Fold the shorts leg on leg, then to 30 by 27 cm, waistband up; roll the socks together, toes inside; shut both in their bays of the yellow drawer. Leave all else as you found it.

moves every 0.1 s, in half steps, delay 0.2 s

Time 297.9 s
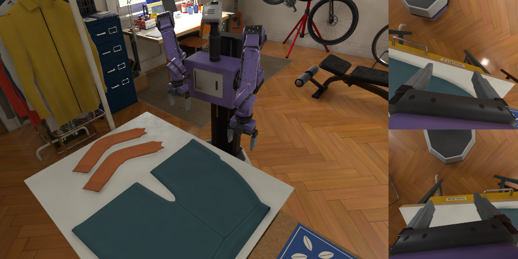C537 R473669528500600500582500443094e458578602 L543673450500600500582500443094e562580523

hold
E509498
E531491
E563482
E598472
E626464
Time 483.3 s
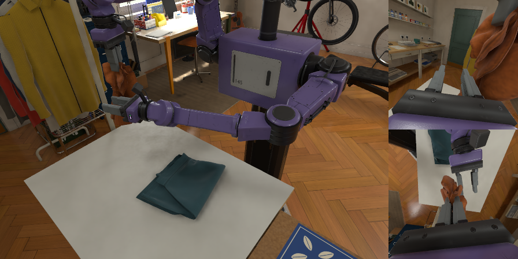C537 R435575435500600500464500407008e506525480 L423600426406500535535500594040e556599385

R488500469
hold
hold
hold
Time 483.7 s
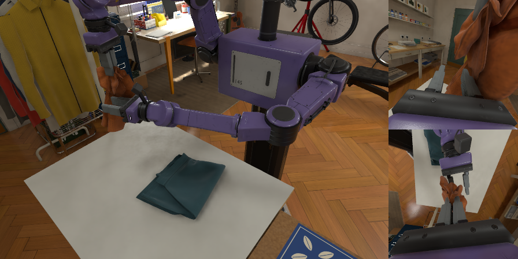C537 R433575428500600500464500407008e501527478 L423600426406500535535500594040e556599385

hold
hold
hold
hold
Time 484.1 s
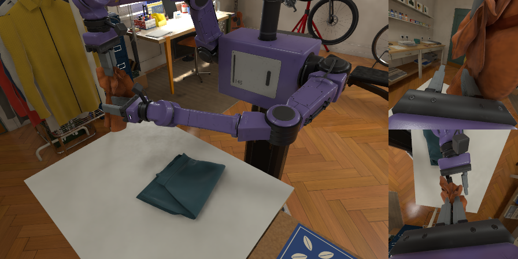C537 R433575428500600500464500407008e500528477 L423600426406500535535500594040e556599385

hold
hold
hold
hold
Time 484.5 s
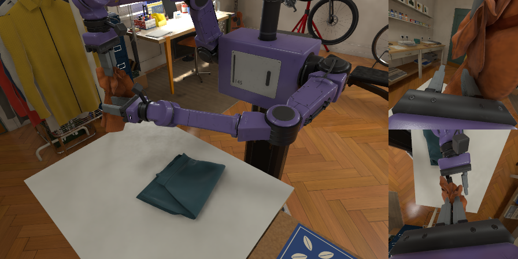C537 R433575428500600500464500407008e500528477 L423600426406500535535500594040e556599385

hold
hold
hold
hold
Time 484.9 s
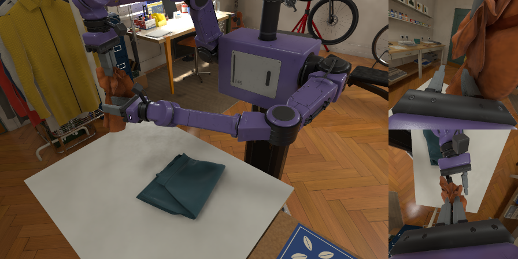C537 R433575428500600500464500407008e500528477 L423600426406500535535500594040e556599385

hold
hold
hold
hold
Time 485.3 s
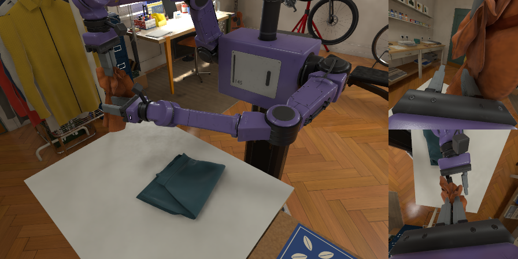C537 R433575428500600500464500407008e500528477 L423600426406500535535500594040e556599385

hold
hold
hold
hold
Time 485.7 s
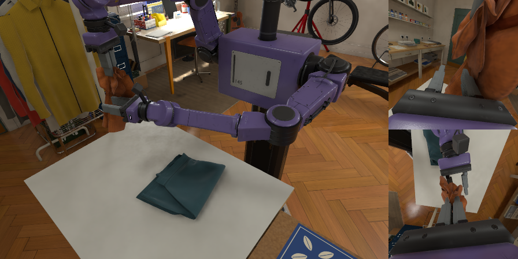C537 R433575428500600500464500407008e500528477 L423600426406500535535500594040e556599385

hold
hold
hold
hold
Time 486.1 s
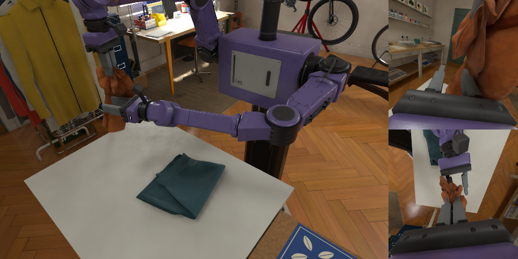C537 R433575428500600500464500407008e500528477 L423600426406500535535500594040e556599385

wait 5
R500500500496498502500 L500500500500500500526
R500500500492498503500
R500500500486498505500
R502498500479500509500
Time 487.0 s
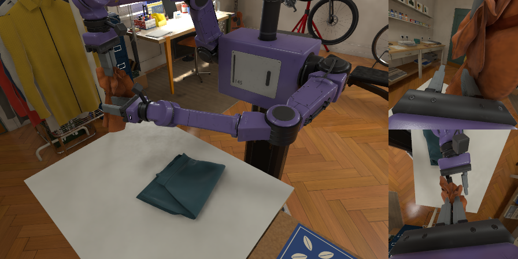C537 R433575427500600500465500406008e500528477 L423600426406500535535500594045e556599385

R502500502475500510500
R500500502473500510500
R500500502471498510500
R500500500471498510500
